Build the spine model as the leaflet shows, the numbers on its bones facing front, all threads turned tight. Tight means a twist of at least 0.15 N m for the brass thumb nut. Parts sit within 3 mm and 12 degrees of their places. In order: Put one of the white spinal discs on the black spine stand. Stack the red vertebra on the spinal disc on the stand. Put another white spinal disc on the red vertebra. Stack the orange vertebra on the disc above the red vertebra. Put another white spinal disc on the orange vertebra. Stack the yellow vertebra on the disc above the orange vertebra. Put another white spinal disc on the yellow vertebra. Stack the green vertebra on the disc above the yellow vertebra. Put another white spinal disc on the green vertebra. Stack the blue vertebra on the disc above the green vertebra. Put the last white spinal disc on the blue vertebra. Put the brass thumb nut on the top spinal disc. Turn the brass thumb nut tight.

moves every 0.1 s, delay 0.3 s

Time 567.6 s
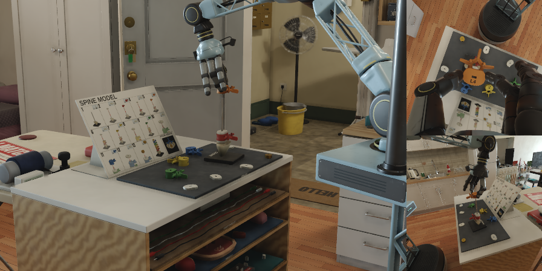C512 R519572797533594488472497404043t500465676i530595676m500531678r470602674e591484742

R501502500
R500503500
R500503500
R500503500
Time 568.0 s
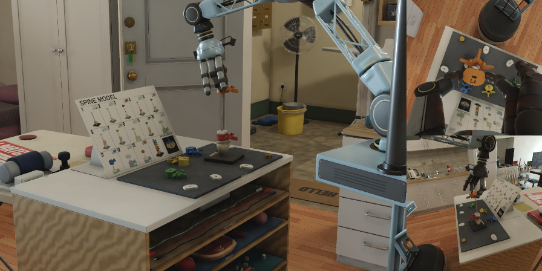C512 R519572797533594488472497404043t500465676i530595676m500531678r470602674e591485742

R501503500
R500503500
R500503500
R500504500
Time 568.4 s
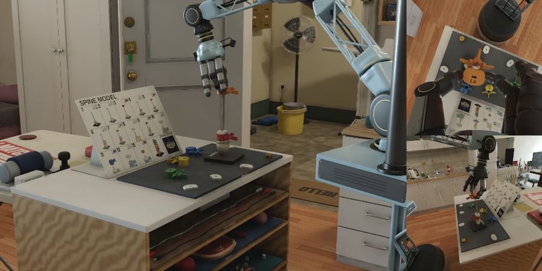C512 R519574797533594488472497404043t500465676i530595676m500531678r470602674e591485743

R501505500
R501505500
R500504500
R500503500
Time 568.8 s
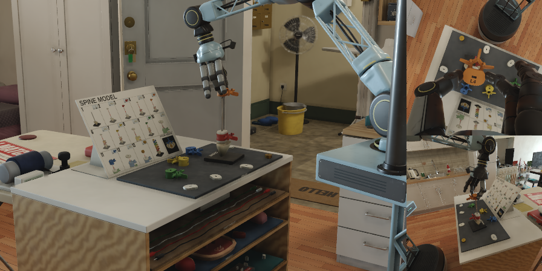C512 R519575797533594488472497404043t500465676i530595676m500531678r470602674e591485743

R500502500
R500502500
R500502500
R500502500
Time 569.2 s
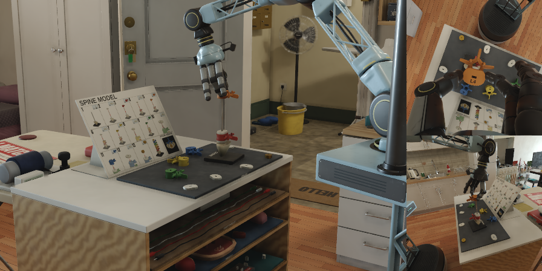C512 R519577797533594488472497404043t500465676i530595676m500531678r470602674e591486743

R500503500
R500503500
hold
hold
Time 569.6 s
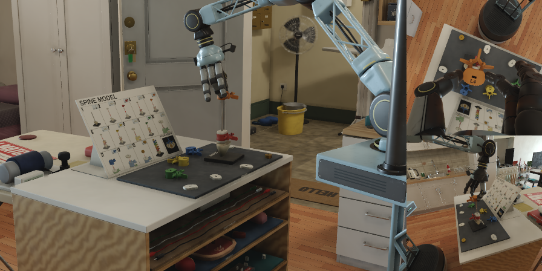C512 R519578797533594488472497404043t500465676i530595676m500531678r470602674e590486743

R501500500
R500503500500500499500t500514496i500499500m500478493
R500507500t500511498m500481495
R500512500t500510498m500484496
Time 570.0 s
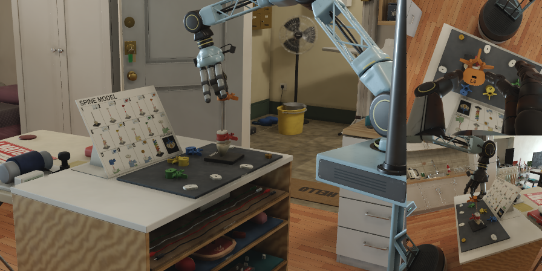C512 R519579797533594488472497404043t500465676i530595676m500531678r470602674e590486744

R500514500500500501500t500509498m500486496
R501515500502500508500t500508498m500487496
R503516499504500515500t500507498m500488497
R505513499506500520500m500488497
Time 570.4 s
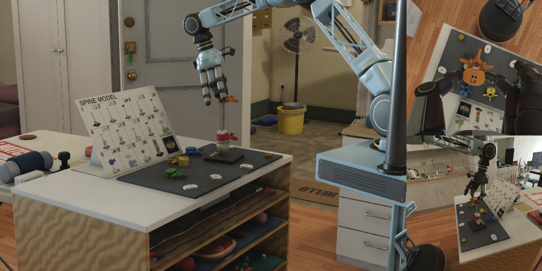C512 R519583797533593487472497404044t500465676i530594676m500532678r470602674e589487745

R504514499506500522500t500507499m500489498
R504515499506500524500t500506499
R504515499507500525500m500490498
R504515499507500524500
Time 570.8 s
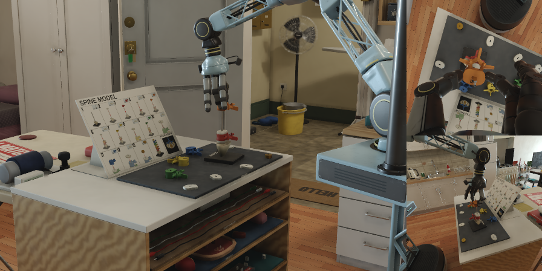C512 R520591797508600495473497404044t500464676i530594676m500532678r470602674e603477741

R504515499507499524500
R504516500506499523500
R504517500506500520500
R502517500504500514500
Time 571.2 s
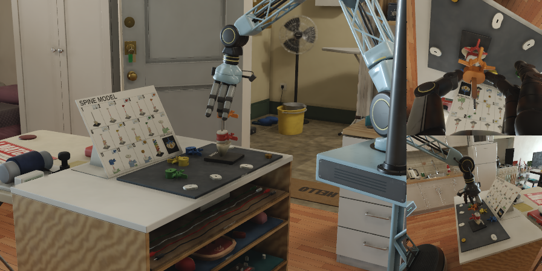C512 R520597796478597503474497404044t500464676i530594676m500532678r470602674e620469738

R501516500502500509500
R501515500
R500513500
R499509500
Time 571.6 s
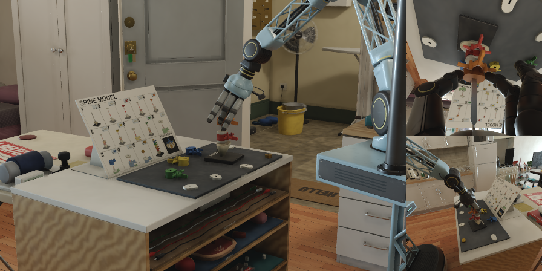C512 R521604796455589510474498403044t500464676i530594676m500532678r470602674e630471742

R500506500
R500503500
hold
hold
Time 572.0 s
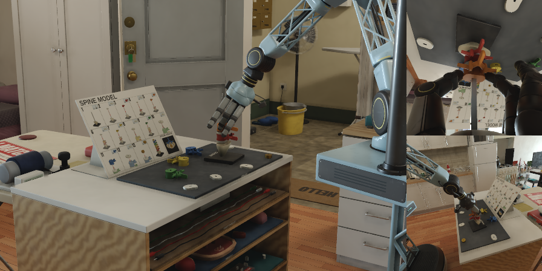C512 R521609796453587510474498403044t500465676i530594676m500532678r470602674e630473745

Rt500505499i500501500m500490497r500506497
Rt500498502i500506498m500499501r500510494
Rt500476506i500515492m500516504r500507495
Rt500459504i500517490m500539504r500511492
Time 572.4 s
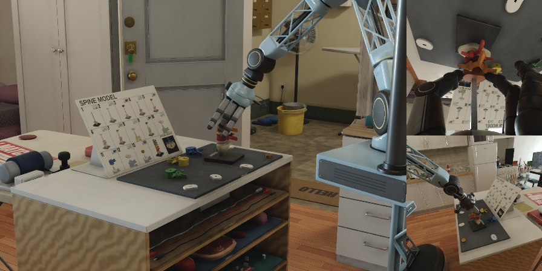C512 R521609796453587510474498403044t500464676i530594676m500532678r470602674e630473745

Rt500452500i500516490m500555499r500516488
Rt500463496i500516489r500515488
Rt500476494i500513490m500524495
Rt500488496i500509492
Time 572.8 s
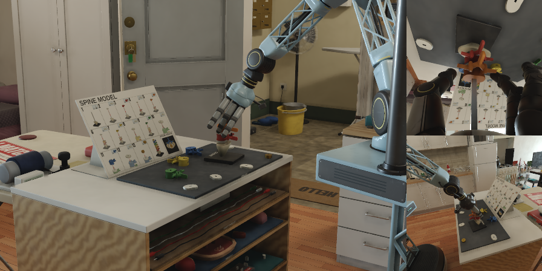C512 R521609796453587510474498403112t500431682i530611667m500566683r470615665e630473745

Rt500494498r500501499
R500499500t500496499
R500492502498505500500t500498499
R499484505496512499500
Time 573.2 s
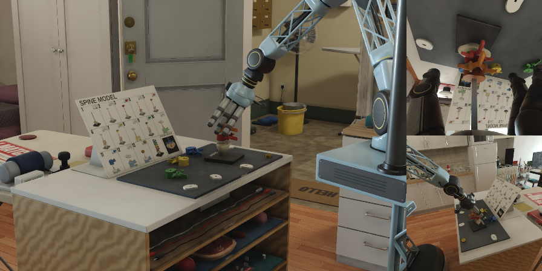C512 R521609796453587510474498403152t500408676i530624657m500590678r470625657e630473745

R497473508493520498500
R495466511491527498500t500502500m500499500
R494466514490531498500t500505500m500495500
R494472517490532498500t500508500m500492500
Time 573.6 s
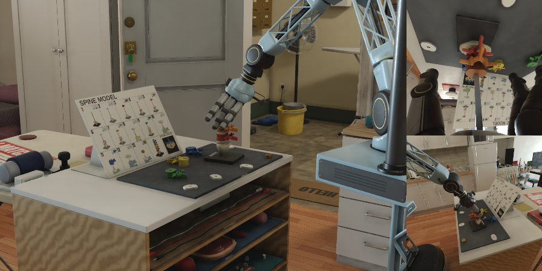C512 R520603799456589513458492410152t500407676i530624657m500590678r470625657e626469739

R496483523491533499500t500510500m500490500
R501494529491533500500t500511499m500490499
R506507534491533501500t500509499m500490499
R511517538491533502500t500507500m500489500
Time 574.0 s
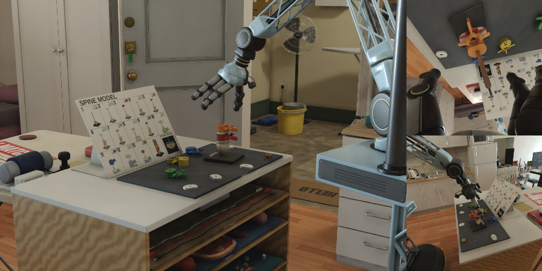C512 R519591807465592518421481442143t500415676i530624657m500582679r470625657e615465728

R514526537492533502500t500506500m500489500
R515530534493532503500t500506500m500489500
R515535528494532503500t500507500m500489500
R515538521494533503500t500508500m500489500
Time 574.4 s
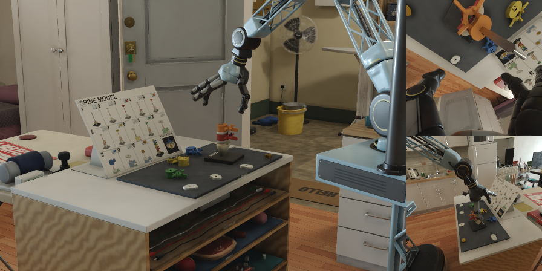C512 R524599824474594521404474498118t500426676i530624657m500567678r470625657e606471733

R511539513495532502500t500508500m500488500
R508539507495529500500t500509500m500488500
R503533504496520500500t500509499m500488495
R500525504498510500500t500509500m500488490
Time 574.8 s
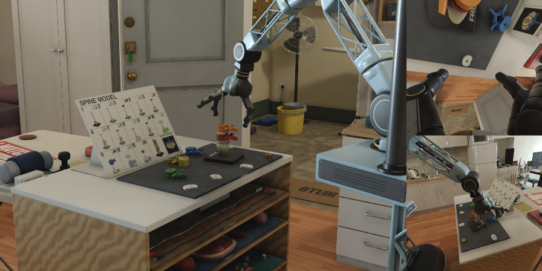C512 R529613832480595522413472541099t500433676i530624657m500555678r470625657e596479739

R500513502t500509500m500489486
R500505500t500509500m500490487
R500500499501500500500t500510499m500496492
Rt500510495m500497496
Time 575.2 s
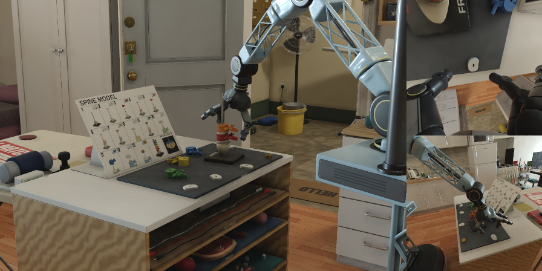C512 R530625834484596522423474559071t500443676i530624657m500537666r470625657e588485742

R500500500t500511490
Rt500511486
Rt500510486
Rt500503493
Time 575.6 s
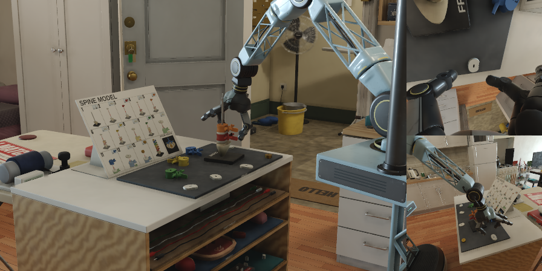C512 R530625834484596522423474559056t500454672i530624657m500534661r470625657e588485741

Rt500501496
R499502502498500498500t500500498
R498506504495501497500t500502499
R496513507491501495500t500500503i500499501m500496499r500499501e485523513
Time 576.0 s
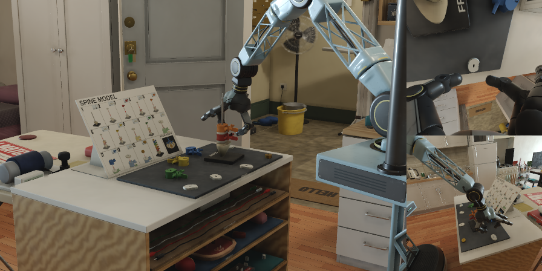C512 R530625834485596522423474559047t500463659i530624657m500533660r470625657e588485741

R495518509488501492500t500499503i500501500m500499500r500501500e480534520
R494523508489501492500t500500501m500499499
R496526507491501494500t500502498m500501500
R499524504494501496500i500499501
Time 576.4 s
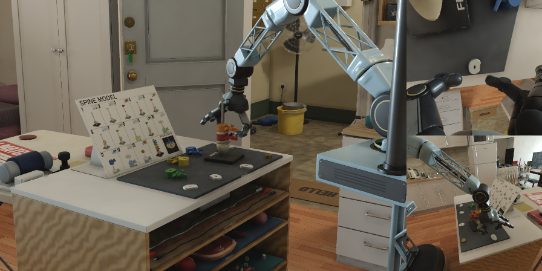C512 R528629836492599510422488562045t500463660i530625657m500531660r470625657e582495747

R499520502
R500514500
R500509500
R500505500
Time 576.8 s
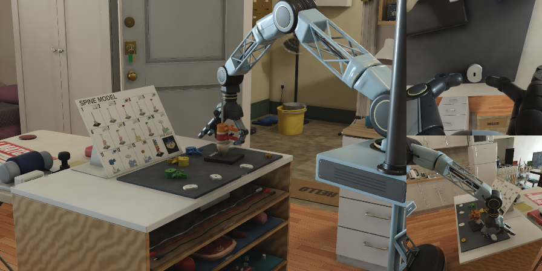C512 R528640838499600501423499564044t500465658i530625657m500532660r470624658e578507754

hold
Rr500501499
Rt500505500m500497500
Rt500507500m500494500
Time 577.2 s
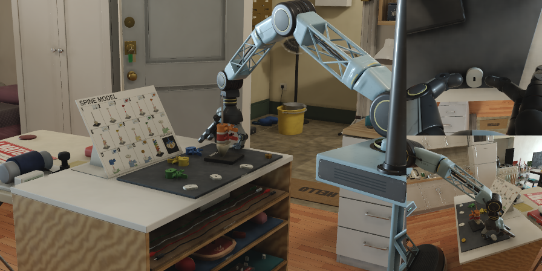C512 R527643838499600501423499564044t500465658i530625657m500532660r470624658e577508755

Rm500491500r500501499
Rm500495500
Rt500503500m500495500
Rm500496500
Rt500498500m500499500
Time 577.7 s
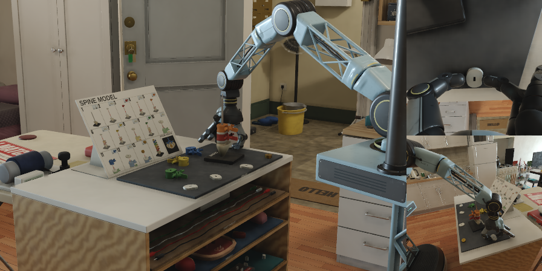C512 R527643838499600501423498564032t500471658i530625657m500526660r470623658e577508755

Rt500500499i500498501m500496498r500500499
Rt500501499i500496504r500498502
Rt500503499i500495504m500495498r500497503
Ri500492506r500498502
Rt500503499r500498502
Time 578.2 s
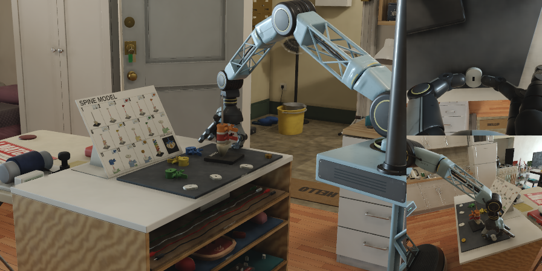C512 R527642838499600501423498564028t500471658i530623659m500522659r470620661e577508754

Ri500493505
R500499500i500495504r500498501
R500494500t500503499i500496503
R500484499501504501500t500504499i500496503m500495499r500498502
